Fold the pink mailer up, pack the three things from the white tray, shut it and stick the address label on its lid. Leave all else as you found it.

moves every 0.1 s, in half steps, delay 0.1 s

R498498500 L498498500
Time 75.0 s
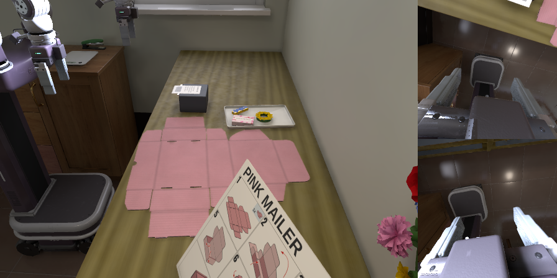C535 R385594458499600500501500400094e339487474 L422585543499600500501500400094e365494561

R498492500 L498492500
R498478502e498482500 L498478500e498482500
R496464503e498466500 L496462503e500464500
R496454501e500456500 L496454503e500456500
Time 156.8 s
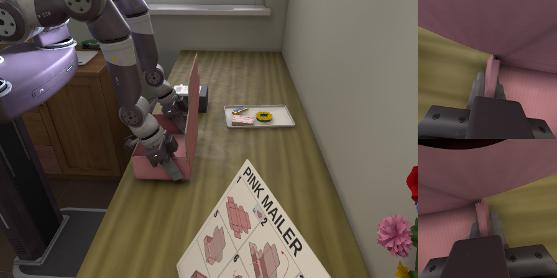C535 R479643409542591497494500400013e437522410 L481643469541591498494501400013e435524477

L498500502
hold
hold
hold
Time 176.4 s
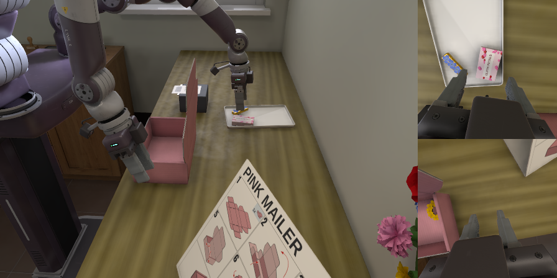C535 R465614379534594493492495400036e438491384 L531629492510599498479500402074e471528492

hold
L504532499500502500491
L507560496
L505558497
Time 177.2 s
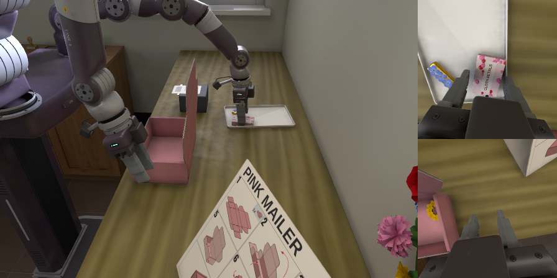C535 R465614379534594493492495400036e438491384 L533643491510599498479500402065e473541492

L503504524
L502508518
L499514506
L500510500
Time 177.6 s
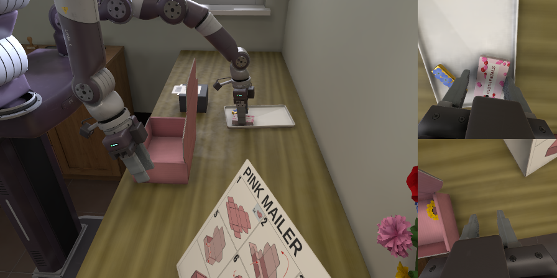C535 R465614379534594493492495400036e438491384 L534645494510599497479500402065e474543494

hold
L498498500
hold
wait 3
L496496501
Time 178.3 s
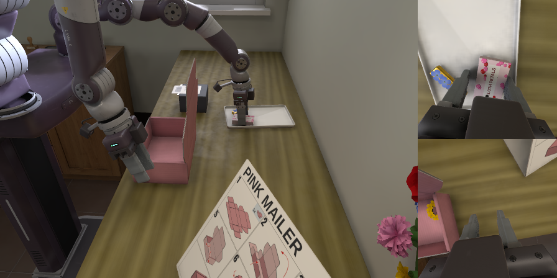C535 R465614379534594493492495400036e438491384 L534646494510599497479500402065e474545494

hold
hold
hold
L498498498500500500497
hold
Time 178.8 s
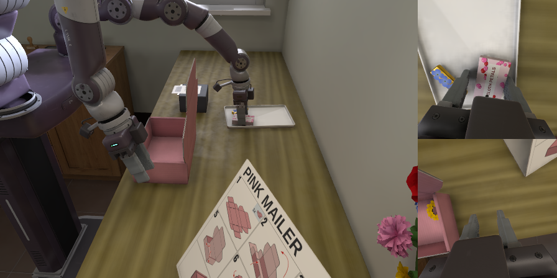C535 R465614379534594493492495400036e438491384 L533646495510599497479500402065e474545494

L498498500500502500497
hold
L498498500500500500497
hold
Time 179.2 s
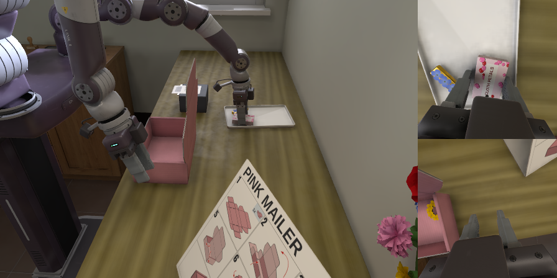C535 R465614379534594493492495400036e438491384 L533646494510599497478500402056e474545494

L498498500500500500497
hold
L498498500500500500497
hold
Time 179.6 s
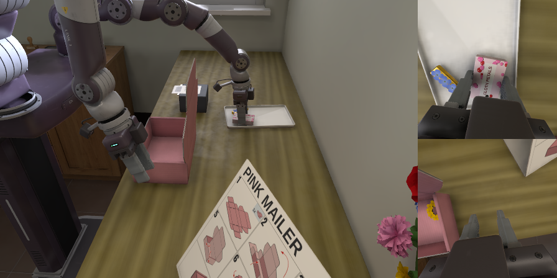C535 R465614379534594493492495400036e438491384 L533646495510599497478500402051e474545494

hold
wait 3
L494448501
L482402504
L454402516502498500500
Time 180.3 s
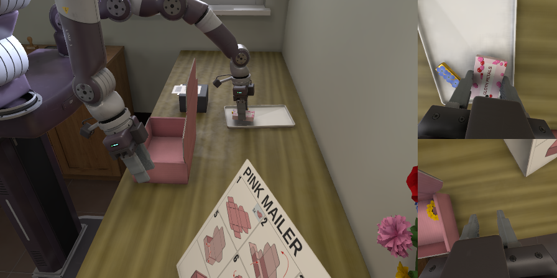C535 R465614379533594493492495400036e438491384 L533639495511599497478500402051e473541494

L424428528
L405450536502496502500
L396466538502494502500
L390474533503494504500
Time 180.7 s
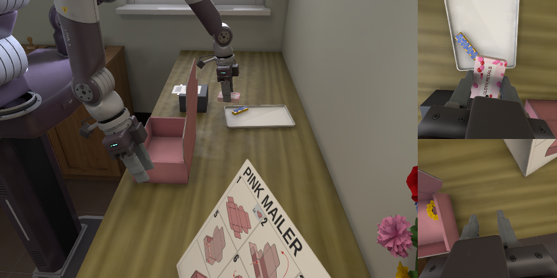C535 R465614379534594493492495400036e438491384 L516625501511599499480502402051e466517497

L386476524503494504500
L384478504501492504500
L384482483499490506500
L387488467500492508500
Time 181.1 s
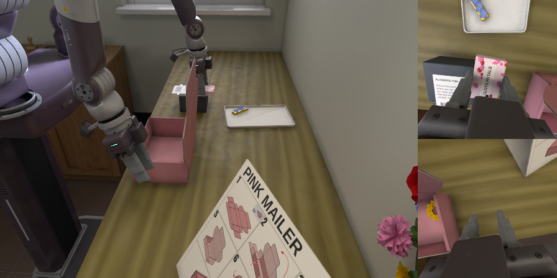C535 R465614379534594493492495400036e438491384 L492620504510599501486502401051e455502499

L392490451498494509500
L402492435e476472462
L420496419496498503500e483482448
L448502400496500501500e490494433
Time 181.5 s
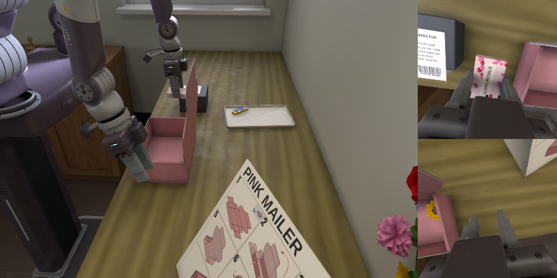C535 R465614379533594493492495400036e439491384 L470618492507600500489501401051e447494493

Re498500500 L479506390495500497500e504502420
L502506383495498495500
L514510381492498493500
L518522390492496493500
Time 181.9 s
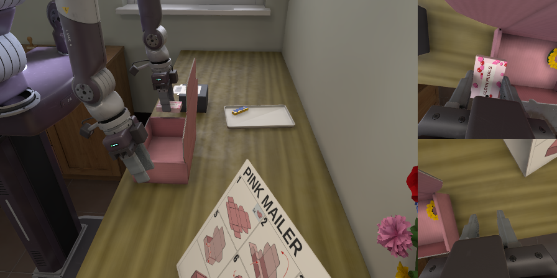C535 R465614379534594493492495400036e439491384 L467620469509600498490499400051e448494477

L516542403491494496500
L514572438
L510590471
L506578489
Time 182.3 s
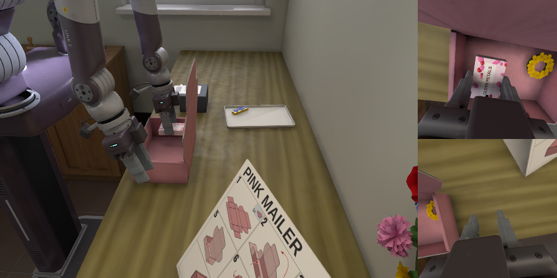C535 R465614378534594493492495400036e439491384 L470634453512599495493495400051e448506465

L503554495
L500536498
L500522498
L500510498
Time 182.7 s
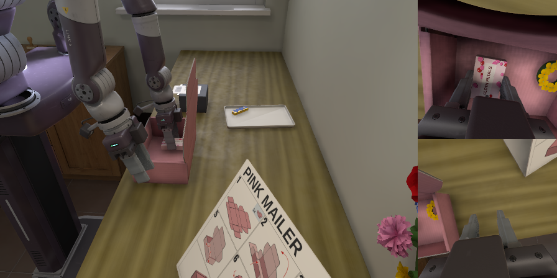C535 R465614378534594493492495400036e439491384 L470645452512599494493495400051e447520464

Le537494480
Le537492480
Le535492480
hold
hold
L498498500
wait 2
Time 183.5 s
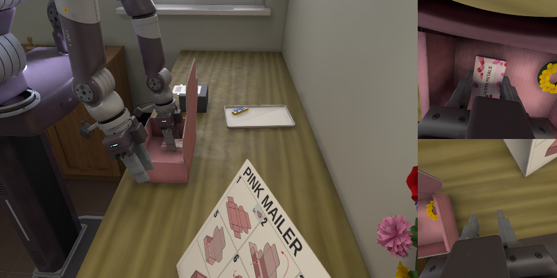C535 R465614378534594493492495400036e439491384 L470646452512599494493495400051e447522464

hold
L500498500500500500512
hold
L498500502
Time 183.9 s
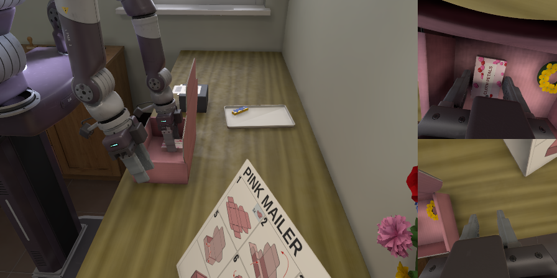C535 R465614378534594493492495400036e439491384 L471646452512599494493495400062e447522464

hold
hold
L498498500
L498496500
L497472496
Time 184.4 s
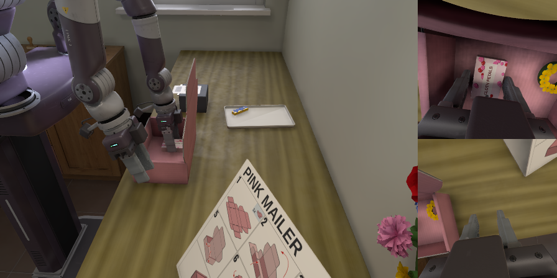C535 R465614378534594493492495400036e439491384 L471646452512599494493495400063e447522464

L496446491500500498500
L497452466501500496500
L502476440503500493500
L505494427503500493500
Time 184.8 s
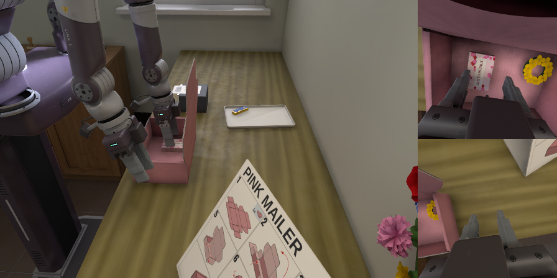C535 R465614379534594493492495400036e439491384 L470637446515599494493495400063e448513460

L504498423500500492500
L501498428500500492500
L503496438500498492500
L502496461
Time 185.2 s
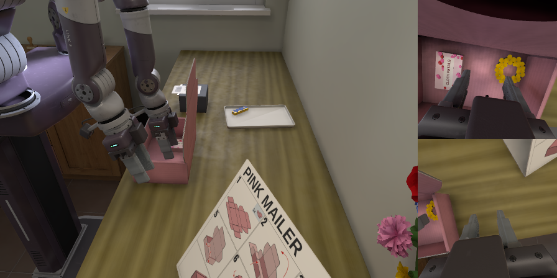C535 R465614378534594493492495400036e439491384 L471637431520598496493497400063e448513445

hold
hold
hold
L500498500
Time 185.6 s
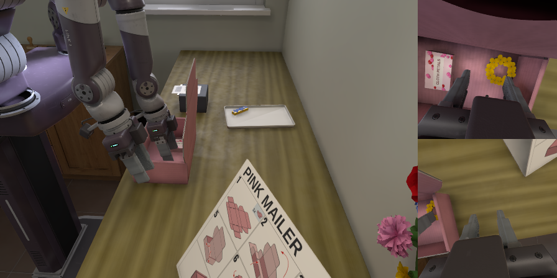C535 R465614378534594493492495400036e439491384 L472637427522598496493497400063e447513442

hold
L500500500500500498477
L506506499
L509512496
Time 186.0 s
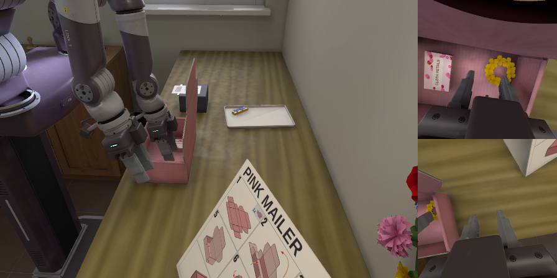C535 R465614378534594493492495400036e439491384 L472637427522597496493497400040e447514442

L508522498
L506528501
L506530501
L505524505
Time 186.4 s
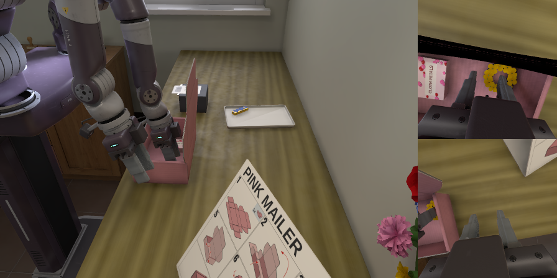C535 R465614378534594493492495400036e439491384 L474643426522597496493497400040e449518441

L501512516
L497502523
L496498528
L494498530
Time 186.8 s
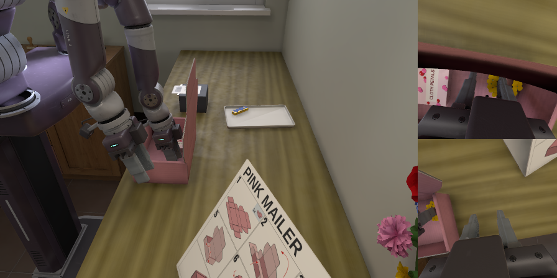C535 R465614378534594493492495400036e439491384 L475645429522597496493497400040e450521442

L496498528
L494496522
L493488508
L491478498
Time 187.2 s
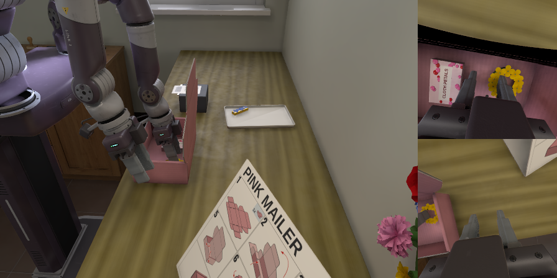C535 R465614378534594493492495400036e439491384 L474645434522597495493497400040e451521445

L487464499
L490460500
L493476504
hold
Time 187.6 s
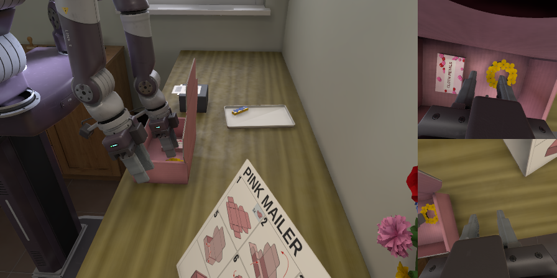C535 R465614378534594493492495400036e439491384 L472638433523597495493497400040e448514445

L498500502
hold
hold
hold
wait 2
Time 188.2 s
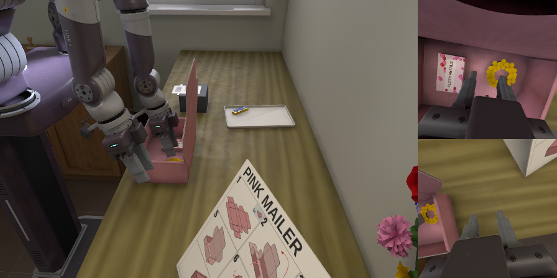C535 R465614378534594493492495400036e439491384 L472638433522597496493497400040e448514445

L499500504
hold
hold
L491470516489500498496
L480444531481500496500
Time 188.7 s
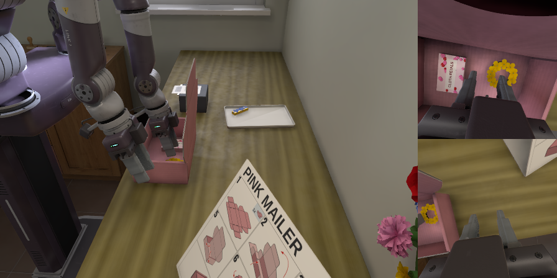C535 R465614378534594493492495400036e439491384 L472638434522597496493497400040e448514446

L474438540478498494500
L474440561485482499500
L477444585493466506500
L484462597499448513500
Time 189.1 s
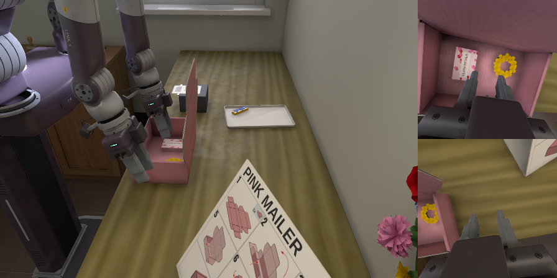C535 R465614379534594493492495400036e439491384 L468625443526595484499484401036e442502459

L489480602500434518500
L491490602498428521500
L493490602498426521500
L494492599500426518500
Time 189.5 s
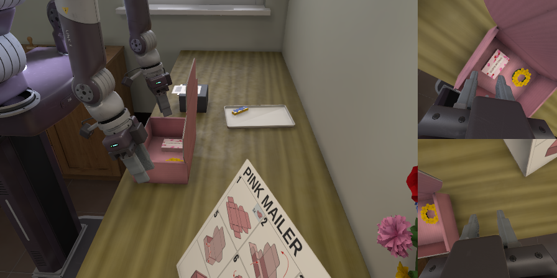C535 R465614378534594493492495400036e439491384 L465620464519598492544484412036e442495473

L498492598499426516500
L515494601499432515500
L536498605499444513500
L563502597501470506500
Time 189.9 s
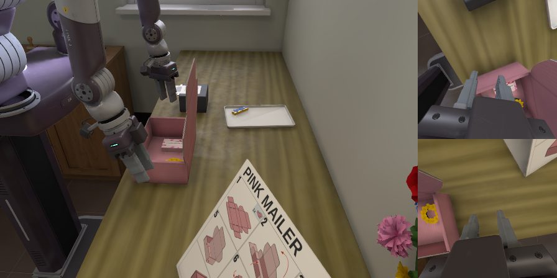C535 R465614379534594493492495400036e439491384 L466618485509600499585492447036e443493487

L586506580504498501500
L599508563506516499500
L605508552505526495500
L609512541505530495500
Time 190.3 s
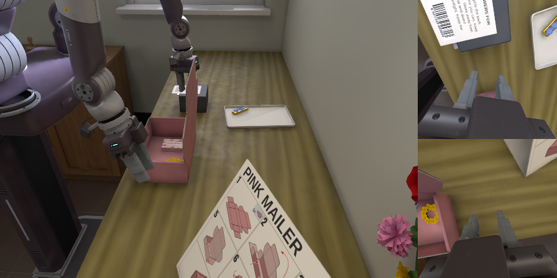C535 R465614379534594493492495400036e439491384 L483619502506600500589495454036e451498498

L611516532507532496500
L615522523508532498500
L615526513508532498500
L614526507508532498500
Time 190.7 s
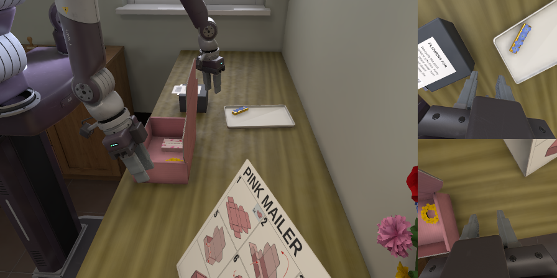C535 R465614379534594493492495400036e439491384 L508623509507600503575496434036e461511501

L609526506508530498500
L570518502506520499500
L524506499
hold
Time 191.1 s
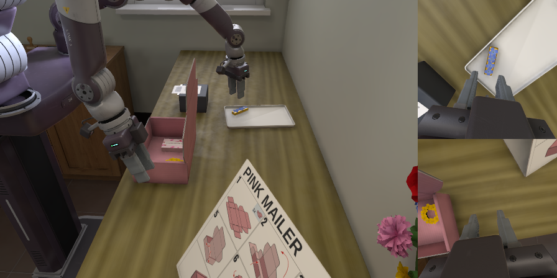C535 R465614379534594493492495400036e439490384 L528629511507600506562500421036e470528501

hold
hold
hold
L502500498
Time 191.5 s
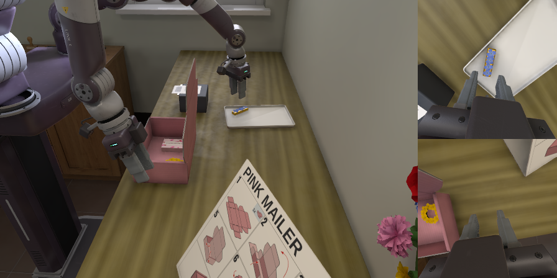C535 R465614379534594493492495400036e439490384 L529629511508599507560500420036e470529501

hold
L500498498
hold
hold
L502530500
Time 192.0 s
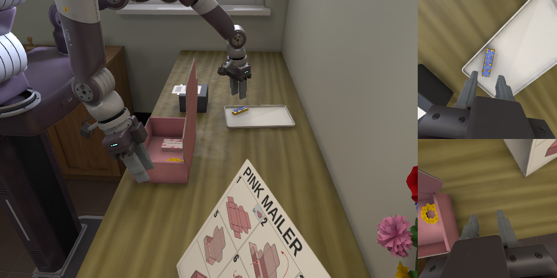C535 R465614379534594493492495400036e439490384 L530629510508599506560500420036e470529500

L504562501502500498500
L505568503
L505554503
L502540502500498498500
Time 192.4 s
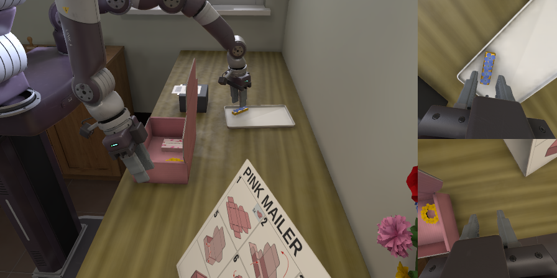C535 R465614379534594493492495400036e439490384 L531638511509599507560500420036e472538500

L500526502
L498512500
hold
hold
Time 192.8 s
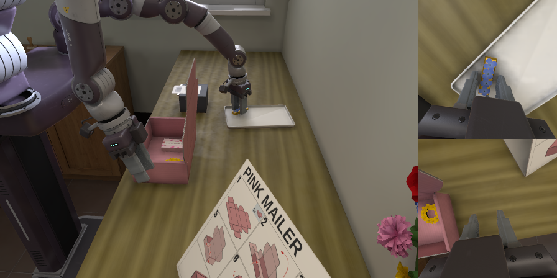C535 R465614379534594493492495400036e439490384 L531646511509599507561500421036e473545501

L498498500
hold
hold
L498496500
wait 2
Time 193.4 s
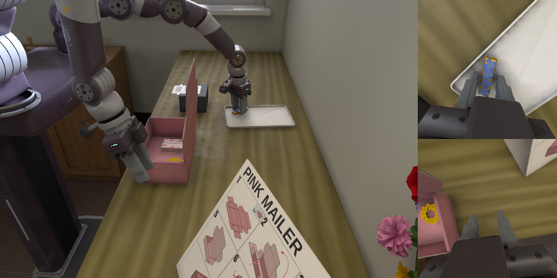C535 R465614379534594493492495400036e439490384 L531646511510599507561500421036e473545501

hold
L496498501500500500497
L496498501500500500496
hold
L500496498500500500497
hold
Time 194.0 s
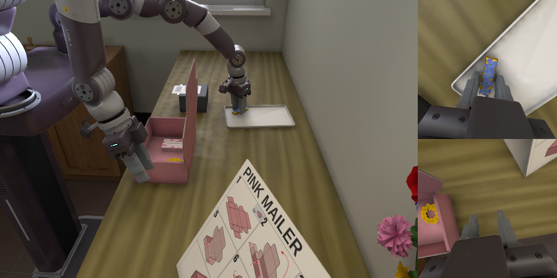C535 R465614379534594493492495400036e439490384 L531646511509599507561500421032e473545501

L498498500502500500497
hold
L498498500500500500497
hold
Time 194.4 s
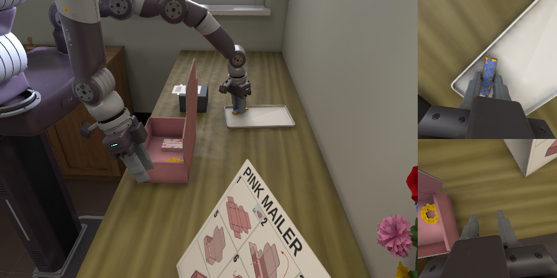C535 R465614379534594493492495400036e439490384 L531646511509599508561500421026e473545501

L498498500500500498497
hold
hold
hold
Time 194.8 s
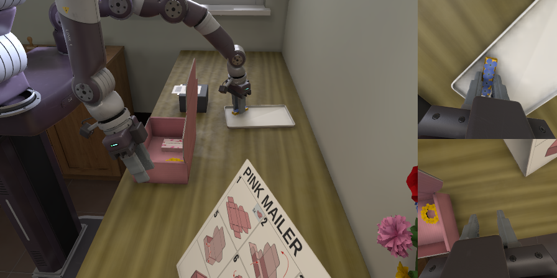C535 R465614379534594493492495400036e439490384 L531646511510599507561500421022e473544501

hold
L493448497
L482402494
L451400492498500500500
L419422493496500501500
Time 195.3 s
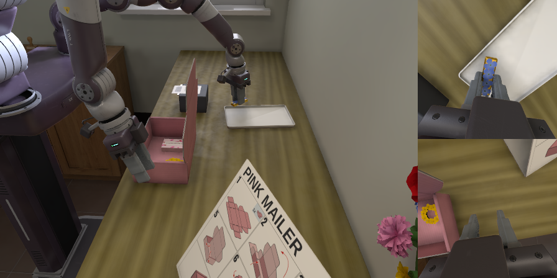C535 R465614379533594493492495400036e439490384 L529633510511599507561499421022e471534500

L398446493494498501500
L388464491494498501500
L385472485495496503500
L385476477495496505500
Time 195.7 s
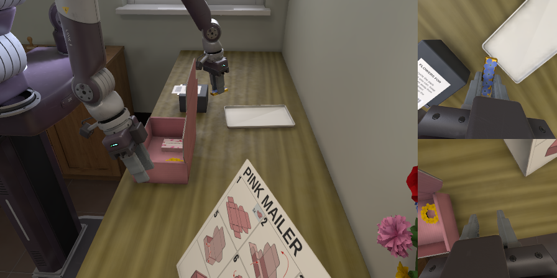C535 R465614379534594493492495400036e439491384 L507623509511599504562496421022e461511501

L385482469495496505500
L385484459495496505500
L390488452497496507500
Re498500500 L396492442498498509500e475468467
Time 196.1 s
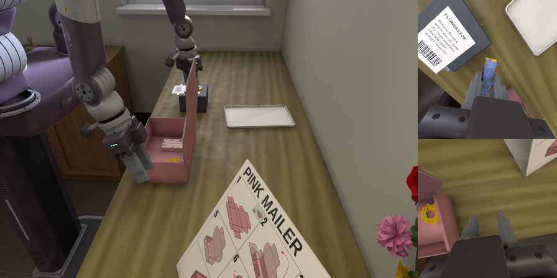C535 R465614379534594493492495400036e439491384 L482619501509600501564495424022e451499498

L407494426497500507500
L424496412497502505500
L446500397496504503500
L467504384496504501500
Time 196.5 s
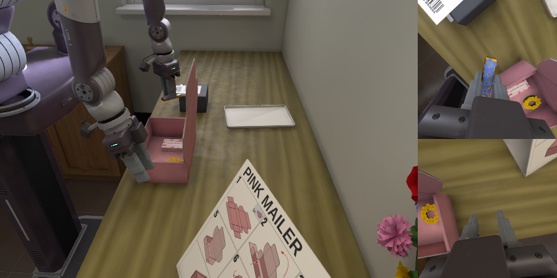C535 R465614379534594493492495400036e439491384 L466618487506600500564496424022e445493488

L481506379
L489502380496502499500
L491502377496500499500
L489504378496498499500e473516422
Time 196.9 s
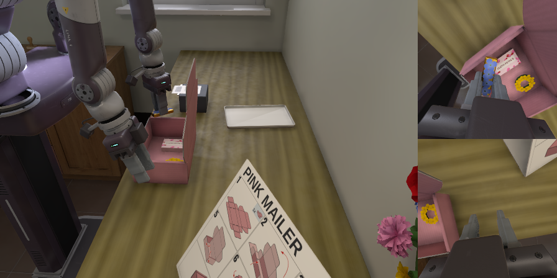C535 R465614378534594493492495400036e439491384 L461620459506600497563494422022e444494470

L492520385496496499500e479530427
Re504500499 L493542399494494499500
L495574438
L501596473498498498500
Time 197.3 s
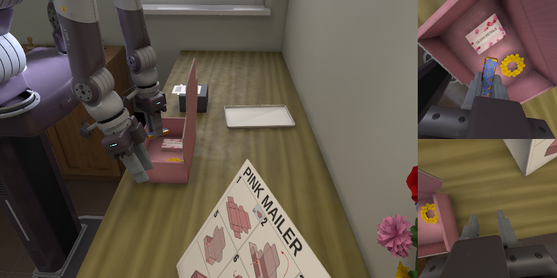C535 R464614378534594493492495400036e438491384 L460627437506600495565492425022e441501454

L502582489
L501556494
L500536498
L500524500
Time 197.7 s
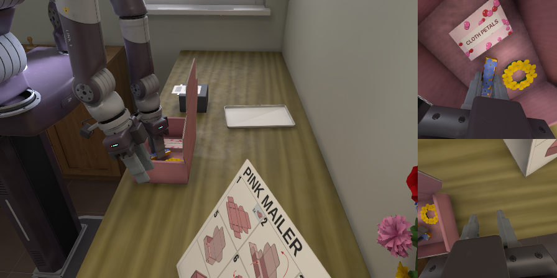C535 R465614378534594493492495400036e439491384 L460644435506600495566492425022e447517446

L500510500
L500504500
hold
hold
